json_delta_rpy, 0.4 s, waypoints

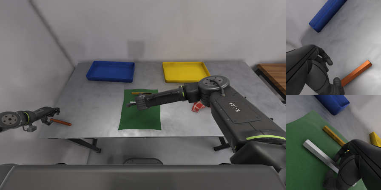R 491 13 863, 0 -1 -100, 100 -2 0, 13, tips 15 21 91, 14 58 91, 5 36 62, -9 34 56, -18 33 50. L 363 494 917, 0 0 -100, -97 24 0, 19, tips 14 -17 90, 14 -62 92, 5 -37 62, -8 -34 55, -18 -33 50. Base. Head 0 54. Camera 126 3 1476, 58 0 -81, 0 -100 0

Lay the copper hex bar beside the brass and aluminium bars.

{"right": {"position": {"x": 3.5, "y": -19.0, "z": 61.9}, "thumb": {"thumb_x": -0.3, "thumb_y": -0.8, "thumb_z": -0.4}, "index": {"index_x": 0.0, "index_y": -0.6, "index_z": -0.2}, "middle": {"middle_x": 0.0, "middle_y": -0.1, "middle_z": -0.5}, "ring": {"ring_x": 0.0, "ring_y": 0.0, "ring_z": 0.1}, "little": {"little_x": -0.4, "little_y": 0.1, "little_z": -0.7}}, "left": {"position": {"x": -1.3, "y": 5.9, "z": -51.2}, "grip": 0.23, "thumb": {"thumb_x": 0.0, "thumb_y": -1.5, "thumb_z": 0.0}, "index": {"index_x": 0.0, "index_y": 1.5, "index_z": 0.0}, "middle": {"middle_x": 0.0, "middle_y": 0.0, "middle_z": 0.1}, "ring": {"ring_x": 0.0, "ring_y": 0.0, "ring_z": -0.2}, "little": {"little_x": 0.5, "little_y": 0.0, "little_z": -0.6}}, "base": {"forward": 0.2, "left": 0.0, "turn_left": 0.0}}
